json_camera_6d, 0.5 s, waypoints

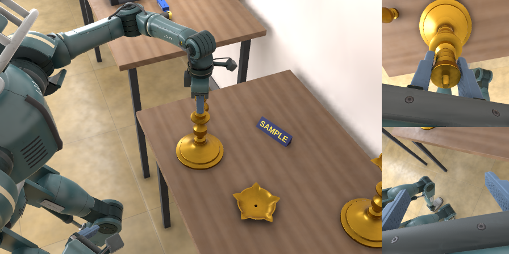R -146 242 811, 26 -4 97, 82 53 -20, 110. L 28 -66 1192, 1 69 73, -5 73 -68, 32. Base. Camera 1032, 0 -69 -73
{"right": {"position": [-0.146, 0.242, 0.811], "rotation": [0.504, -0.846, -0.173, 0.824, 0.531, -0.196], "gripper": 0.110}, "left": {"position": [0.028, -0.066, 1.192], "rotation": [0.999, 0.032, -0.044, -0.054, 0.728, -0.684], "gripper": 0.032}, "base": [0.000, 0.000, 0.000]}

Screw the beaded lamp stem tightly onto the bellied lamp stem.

{"right": {"position": [-0.146, 0.242, 0.812], "rotation": [0.504, -0.846, -0.173, 0.824, 0.531, -0.196], "gripper": 0.110}, "left": {"position": [0.028, -0.065, 1.192], "rotation": [0.322, 0.693, -0.645, -0.947, 0.243, -0.211], "gripper": 0.000}, "base": [0.000, 0.000, 0.000]}
